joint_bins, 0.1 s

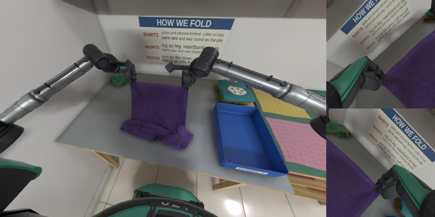R joints 83 32 -78 101 41 -72 60, 576 -22 194, 13 2 -99, 97 19 13, 0, tips 15 36 125, 22 51 126, 5 51 126, -13 47 122, -28 49 109. L joints 53 58 -42 108 51 -66 31, 572 243 193, 13 -3 -99, -98 17 -13, 0, tips 15 -37 125, 21 -51 125, 6 -50 127, -13 -47 122, -28 -49 109. Torso joints 258. Base. Head 9 43. Camera 129 13 527, 64 11 -76, 15 -99 -2

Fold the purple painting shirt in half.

133 130 133 134 133 121 127 0 128 128 128 128 128 128 128 128 128 128 128 128 128 128 128 133 130 132 134 132 120 131 1 128 128 128 128 128 128 128 128 128 128 128 128 128 128 128 129 128 128 128 128 128
